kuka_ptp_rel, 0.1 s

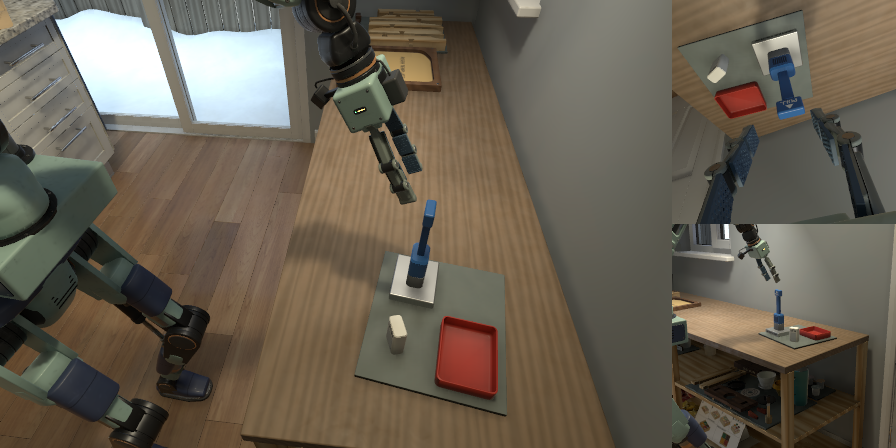R joints -10 31 11 89 -28 37 41, 674 150 296, 48 -4 -87, 8 100 0, 68. Torso joints 372. Camera 655 -371 707, -13 69 -71, 98 18 -1

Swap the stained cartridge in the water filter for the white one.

PTP_REL {A1 0.02, A2 0.17, A3 0.04, A4 -0.32, A5 0.04, A6 0.15, A7 -0.09}
